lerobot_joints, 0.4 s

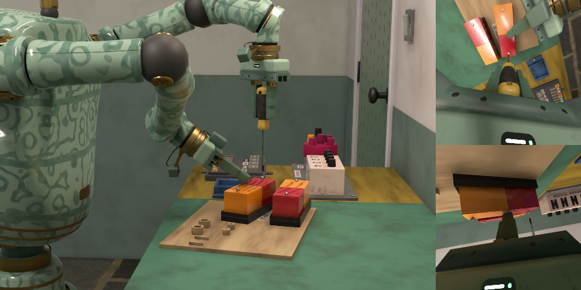R joints 106 -1 -120 110 60 -96 149, 502 60 90, 80 14 -58, -18 98 0, 0. L joints 127 23 -113 84 146 -98 137, 540 116 227, 0 0 -100, -79 62 0, 31. Torso joints 281. Base. Camera 691 -1354 414, -17 97 -17, 99 17 0
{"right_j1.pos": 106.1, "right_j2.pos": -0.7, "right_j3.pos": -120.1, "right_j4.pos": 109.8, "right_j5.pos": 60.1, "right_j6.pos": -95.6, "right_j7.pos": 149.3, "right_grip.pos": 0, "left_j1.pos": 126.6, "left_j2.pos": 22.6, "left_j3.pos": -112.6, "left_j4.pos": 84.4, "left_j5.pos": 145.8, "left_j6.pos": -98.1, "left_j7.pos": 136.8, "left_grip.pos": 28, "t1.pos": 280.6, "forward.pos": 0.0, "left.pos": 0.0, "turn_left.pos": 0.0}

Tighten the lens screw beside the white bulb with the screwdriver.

{"right_j1.pos": 104.1, "right_j2.pos": 0.3, "right_j3.pos": -119.6, "right_j4.pos": 109.2, "right_j5.pos": 58.5, "right_j6.pos": -95.9, "right_j7.pos": 148.1, "right_grip.pos": 0, "left_j1.pos": 127.7, "left_j2.pos": 21.8, "left_j3.pos": -115.6, "left_j4.pos": 84.6, "left_j5.pos": 146.2, "left_j6.pos": -95.0, "left_j7.pos": 146.5, "left_grip.pos": 19, "t1.pos": 280.4, "forward.pos": 0.0, "left.pos": -0.1, "turn_left.pos": 0.0}
